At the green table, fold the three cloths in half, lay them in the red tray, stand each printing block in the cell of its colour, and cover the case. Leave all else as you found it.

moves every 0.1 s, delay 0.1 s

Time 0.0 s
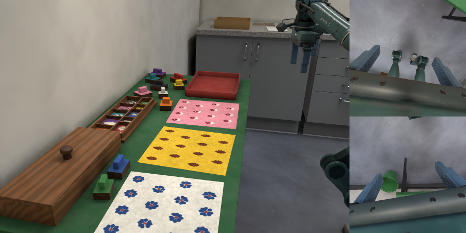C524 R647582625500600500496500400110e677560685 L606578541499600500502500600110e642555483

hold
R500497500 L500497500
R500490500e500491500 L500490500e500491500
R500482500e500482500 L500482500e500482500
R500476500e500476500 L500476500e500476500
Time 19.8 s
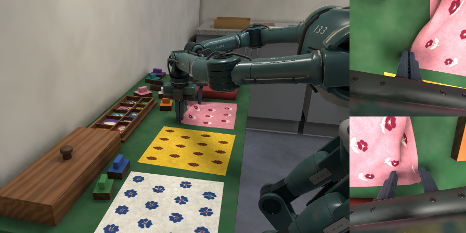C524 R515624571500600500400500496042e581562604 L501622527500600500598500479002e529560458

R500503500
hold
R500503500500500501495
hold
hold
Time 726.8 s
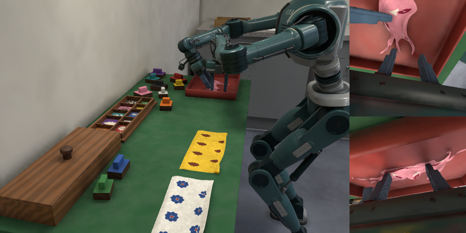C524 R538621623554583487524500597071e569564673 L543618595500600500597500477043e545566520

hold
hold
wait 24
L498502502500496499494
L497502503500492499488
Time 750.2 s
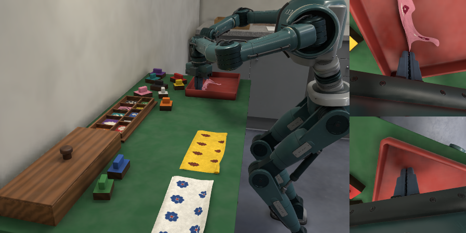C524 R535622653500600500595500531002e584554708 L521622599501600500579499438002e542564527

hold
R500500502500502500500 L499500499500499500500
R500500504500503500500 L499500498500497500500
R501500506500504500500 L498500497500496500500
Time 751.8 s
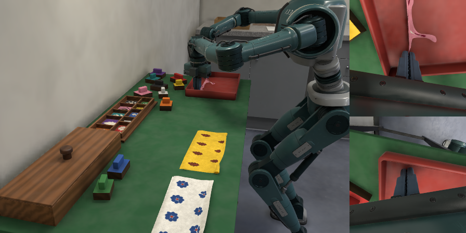C524 R535622658500600498598501518002e587554711 L520622598501600501585500448002e543564525

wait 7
R500501504 L498501497
R500501502 L498501499
R499502501 L498501500
R499502500 L499501501
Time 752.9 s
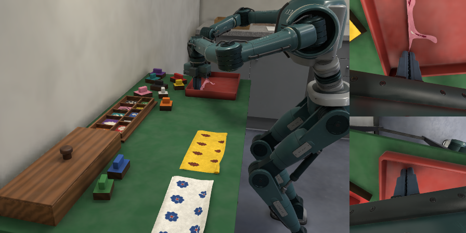C524 R535622657500600499598501518002e587554711 L520622598501600501585500448002e542564526

R499502499 L499501502
R499501498 L499501503
hold
hold
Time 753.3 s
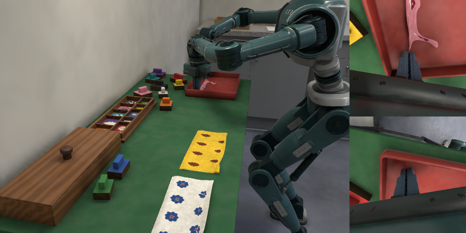C524 R534622656500600500598500518002e586554709 L520622599501600500586499448002e542565528

hold
hold
R500500500500500500514 L500501500500500500515
R500500500500500500505 L500501500500500500505
R500500500500500500506
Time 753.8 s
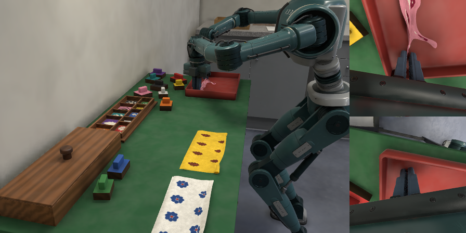C524 R534622656500600500598500517006e586554709 L520622599500600500586500448012e542565528

hold
L501500500500500500506
hold
hold
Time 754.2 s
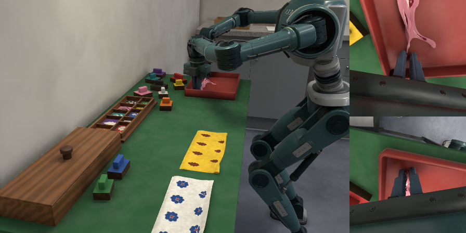C524 R534622656500600500598500517009e586554709 L520622599500600500586500448010e542565528

hold
R500500500500500500505 L500500500500500500504
hold
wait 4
R500495500500500500503 L500495500500501500503
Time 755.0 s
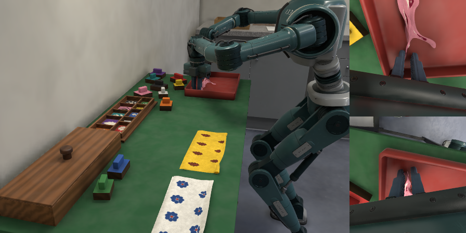C524 R534622656500600500598500517014e586554709 L520622599500600500586500448014e542565528

R500490500500499500507 L500490500500500500507
R500488500500496500500 L500489500500498500500
R500490499500493500506 L500491500500496500504
R500491498500489500500 L501492500500494500500
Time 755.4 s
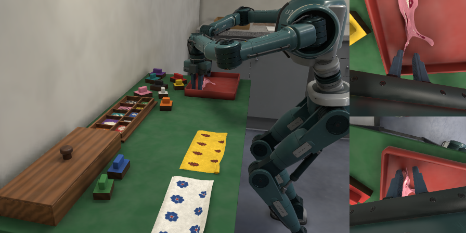C524 R534619656500600500598500521026e586553710 L520619599500600500586500450025e542563528

R501491497500486500507 L503492500500492500506
R502492495500484500500 L504493500500491500500
R502493495500483500506 L505494501500491500505
R502495495500482500500 L505496501500491500500
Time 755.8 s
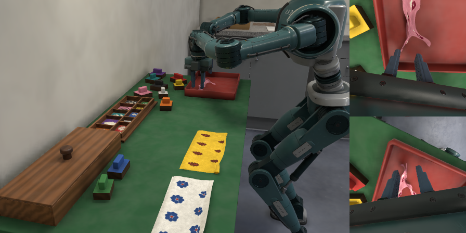C524 R535615655500600500591500541039e586551709 L521616599500600500592500460035e542562527

R502497495500482500504 L505497501500491499500
R502499495500481500500 L504499500500492499500
R502500496500481500504 L504500500500494500504
R502500496500482500500 L504500500499495500500
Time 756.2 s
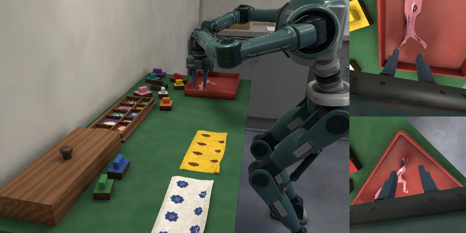C524 R536614653500600500577500564048e585550709 L523615600501600500596499471040e542562527

R502500496500483501504 L503500501499495500500
R502500496500483501500 L503500501500495500500
R502500497500483500504 L503500501500495500504
R501500497500484500500e498496498 L502500500500495500500
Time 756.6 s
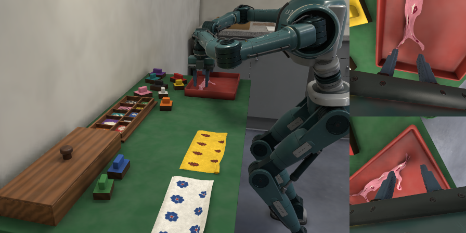C524 R536614651500600500558500581056e585550708 L524615600500600500598500478044e542563527

R501500497500484500503 L502501501500495500500e499497501
R502500497500484500500 L503501500500495500500
R502500497500484500504 L503500500500495500504
R502500497500483500500 L502500500500495500500
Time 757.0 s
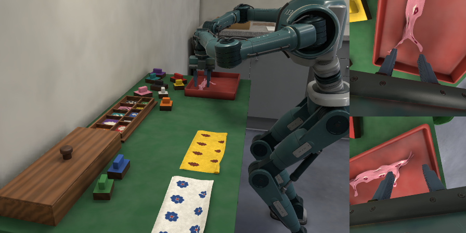C524 R537614650500600500540500592059e584549708 L525615600500600500599500485044e542562527

R502500496500482500504 L502500501500495500503
R502500496500482500500 L502501501500495500500
R501500496500482500504 L502501500500495500500
R501500497500482500500 L502501500500495500500
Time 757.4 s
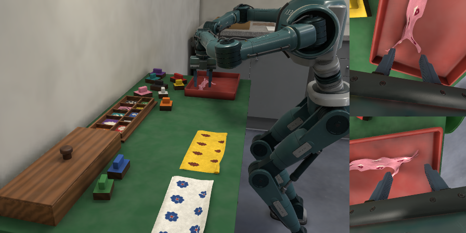C524 R538614649500600500516500599067e584549707 L526615601500600500600500492051e542563527

R502500497500482500505 L502500500500495500503
R502501496500482500500 L502501500500496500500
R502502496500483500504 L502502500500496500500
R501503496500484500500 L502503500500497500500
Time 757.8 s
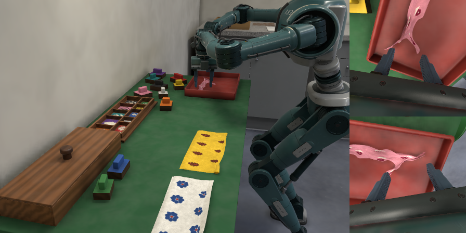C524 R538614647500600500489500599076e583550707 L527615601500600500600500499054e542563527

R501504497500484500503 L501502500500497500500
R501504497500486500500 L501502500500497500500
R502503497500487500503 L501502500500497500505
R502503497500488500500 L501503500500498500500
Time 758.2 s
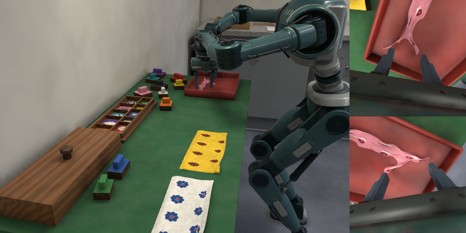C524 R539616645500600500465500594086e582550706 L528616601500600500600500504055e542564527

R501503498500489500500 L500502500500498500497
R500502499500493500500
L500500500
hold
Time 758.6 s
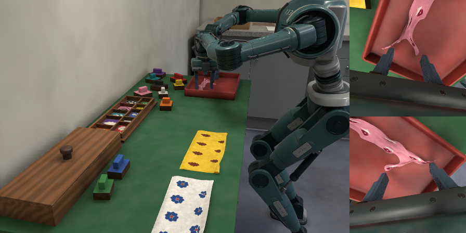C524 R539616645500600500453500588086e582551705 L528617600500600500600500507056e542564527

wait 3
R499502499500502500496 L498502503500502500494
R498504498500503500492 L496504505500503500486
R497506498500503500500 L496505506500504500500
R497506499500504500500 L497506505500504500496
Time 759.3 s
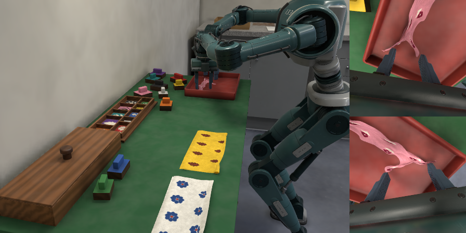C524 R539617644500600500455500589078e582551705 L527618601500600500600500504044e542565528

R499507499 L499507503500503500500
R500508500 L500507501500502500500
R500508500500501500500 L500507500
R499507500500501500503 L500507500
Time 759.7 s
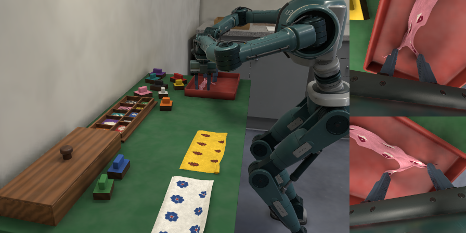C524 R538620644500600500458500591078e581553704 L526621603500600500600500500040e542566530

R500504500 L500505500
R500501500500500500495
hold
hold
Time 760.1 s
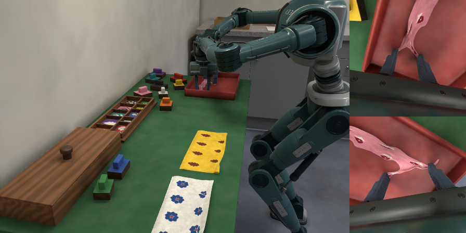C524 R538622644500600500459500591078e581554704 L526622603500600500600500500040e542566530

R500501500499500500500
hold
hold
hold
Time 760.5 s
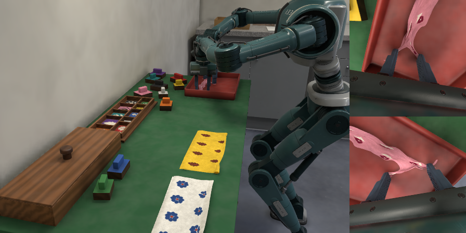C524 R538622644500600500459500591076e581554704 L526622603500600500600500500040e542566530

hold
R500505500 L500505500
R500508500 L500509500
R500512500 L500512500
R500515500 L500516499
R500519500 L500520499
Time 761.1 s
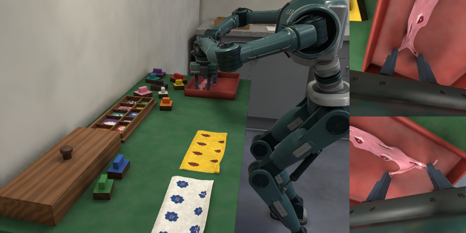C524 R538622644499600500459499591076e581554704 L526622603499600500600501500040e542567530

R500522499 L500523499
hold
R501522500
hold
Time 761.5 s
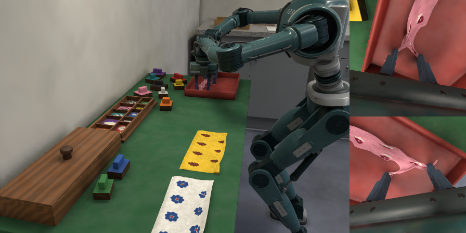C524 R538622644498600500459499591076e581554704 L526622603499600501600501500040e542567530

hold
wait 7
R503522501500496498497 L502523499499502498503
R504522502500491498500 L503523498499504498507
R505522503500489498500 L505523497498505498500
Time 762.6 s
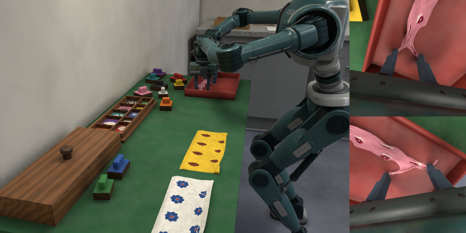C524 R538622644498600500459499591076e581554704 L526622603499600501600501499040e542567529

R507522505501489497500 L506523496498505498506
R507522505501488497500 L507523496498505498500
R507522505501488497500e502503502 L507523495498505498505
R507522506501488497504e502503502 L507523495498505498500
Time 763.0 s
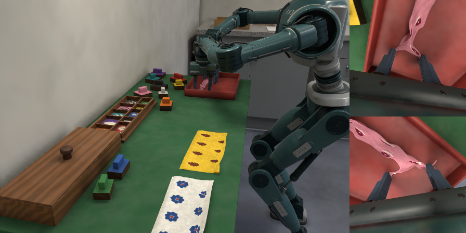C524 R539622644498600499446499584074e582554705 L526622603499600502600501493051e542567529

R507522506501487497500e502508501 L507523495498505498505
R508522507501487497500e502509501 L507523494497504498500
R507522507501488497497 L507523494497504498505
R507522507502488497500 L508523494498504498500
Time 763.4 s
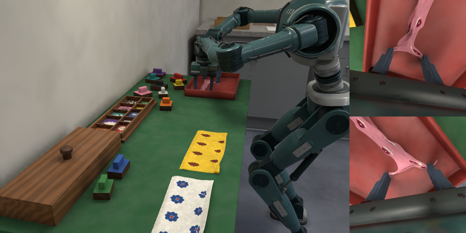C524 R540622645498600499435500576077e583553706 L527622603499600502599501488058e542567529

R508522507502488497500 L507523494498504498506
R508522507502488497500 L507523494497504499500
R508522507502489497504 L507523494497503499506
R509522508502486497500 L508523493497504499500
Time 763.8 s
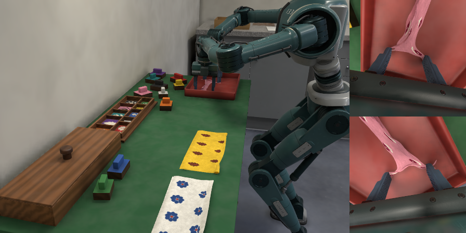C524 R541622646498600498424499565075e584553707 L528622602499600502599501484066e542567528

R509522507502489498500 L507523493498503498500
R507522507
L506523494
R505522506503498497500
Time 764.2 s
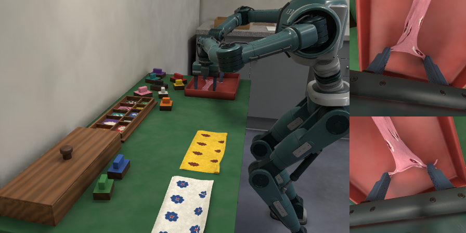C524 R542622647498600497416500554078e585552709 L529622602499600502598501481070e543567527

hold
hold
hold
L504523494497502499500
R505522506503497498505 L505523494497502499504
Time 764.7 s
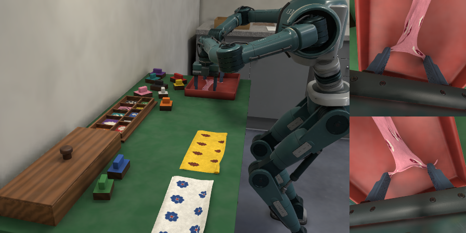C524 R543622647498600498416500554078e585552709 L529622602499600502598501481070e543567527

R506522507503495498500 L505523493497502499500
R507523508502493498503 L505523493498503499506
R508523508503492498500 L505523492
R508523509503492498500 L505523492497503499506
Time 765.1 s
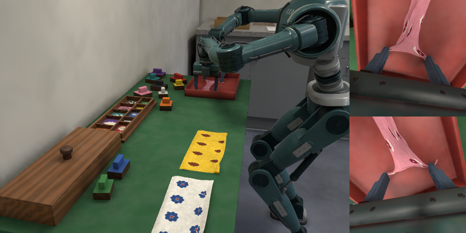C524 R543622647498600497413500550083e585552709 L530622602499600502598501479076e543567527

R508523509503492498500 L505523492497503499500
R508523509503492498504 L504523492497502499505
R508523510504492498500 L504524492497502499500
R508523510504492498505 L504524491497502499506
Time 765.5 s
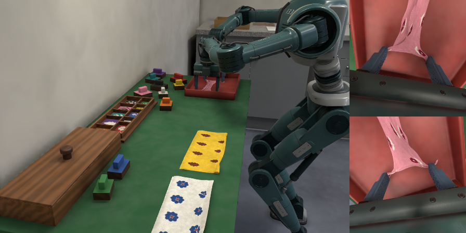C524 R544622648498600497409500541085e586552710 L531622601499600502597501476082e543566526

R508523510503492498500 L504524491497503499500
R508523510503493498504 L504524491497502499505
R508523510503493498500 L504524491497502499500
R507523510504494498500 L504524491
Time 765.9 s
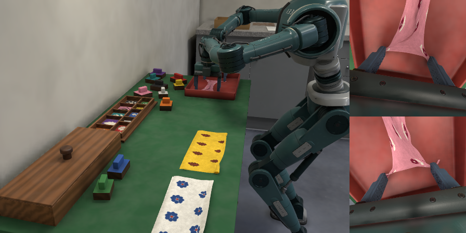C524 R545622649499600497405500533091e587552711 L531622601499600502596501474089e543566526

hold
L503524492497501499500
hold
hold
R506523509503498499504 L503524491497501499504
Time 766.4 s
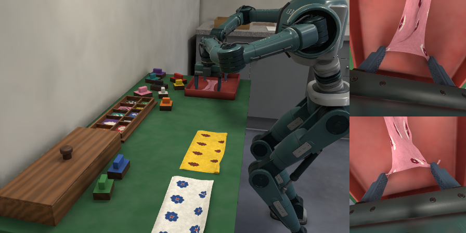C524 R545622650499600497404500529091e587552711 L532622601500600503596501473089e543567525

R507523509503497499506 L503524491497501499507
L503524491
R508523508504497499504 L503524491497501499505
hold
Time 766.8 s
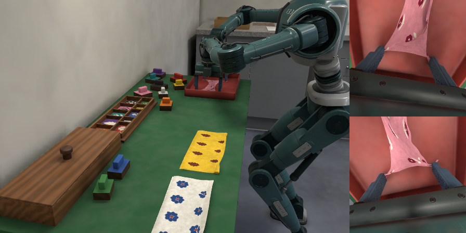C524 R546622650499600496404500528096e588552712 L532622600500600503596501472094e543567525

R508524508504497498505 L503524491497501499505
R508524509504497499500 L503524491
R508524509503497499504 L503524491497500499504
R508524509503497499500
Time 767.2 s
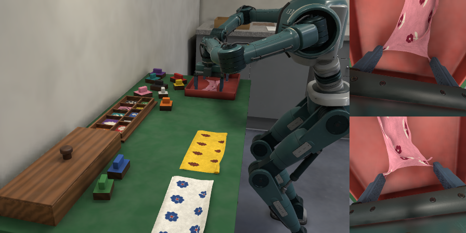C524 R546622650499600497404500526102e588552712 L533622600500600503596501471100e543566525

R508524509 L503524491
hold
R507524509504498499500
hold
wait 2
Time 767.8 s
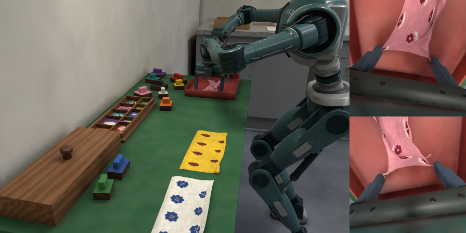C524 R547622650499600496403500525104e589552713 L533622600500600503596501471102e544567524

hold
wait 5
R505522506504498499503 L500522494496500499503
R503520504504498499495 L500520496496500499495
R502518501503499499500 L500518499497500499500
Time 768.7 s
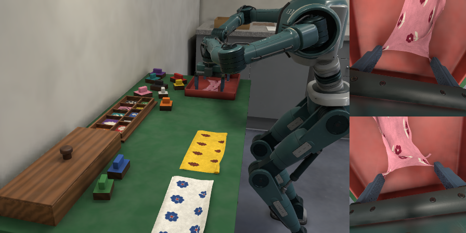C524 R547622650499600496403500525105e589552712 L533622600500600503596501471102e543567525

R501515499503499499492 L500516501498500499494
R499513497502500499500 L500514503
R498512496 L500512505
R499511496
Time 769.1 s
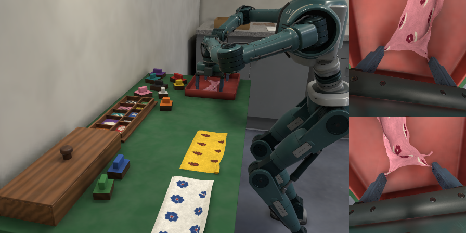C524 R547622650500600500403500525096e587552711 L533622600499600500596501471094e543567526

hold
hold
hold
hold
R500508499 L501508501
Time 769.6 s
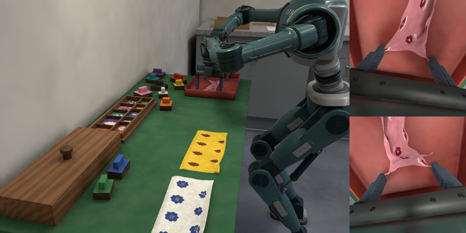C524 R547622649500600500403500525096e587551710 L533622601499600500596501471093e543566527

R500504499 L501505501
R500499499 L501500501
R500494499 L501494501
R499490500 L500491500500500499497
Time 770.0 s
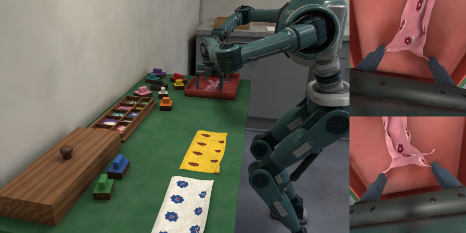C524 R547621649500600500403500525096e587551710 L533622601500600500596500471094e543566527

R500490500500499500503 L500490500500501499490
R500492500500497500500 L501492500500503500500
R500496498500495501491 L503496500500504500489
R500498496500492500500 L506498500500506500500e499495500
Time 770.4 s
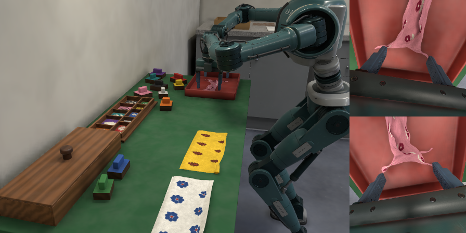C524 R547618649500600500402500522099e587549711 L534618602500600500595500468079e542565527

R499499495500493500493 L506499501500505500491
R499500495500494500500 L507500501500505500500
R500500495500494500500 L507501501500504500500
L505501501
